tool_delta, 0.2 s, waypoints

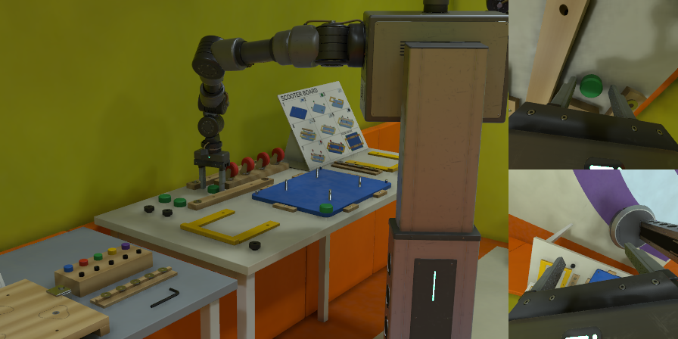R 750 385 2276, 0 100 0, -2 0 -100, 110. L -141 709 2273, 0 100 0, -90 0 44, 60. Base. Camera 727, 0 28 96, 100 0 0

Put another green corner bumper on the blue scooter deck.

R500500500500500499500 L499500502500500500500 B500500501
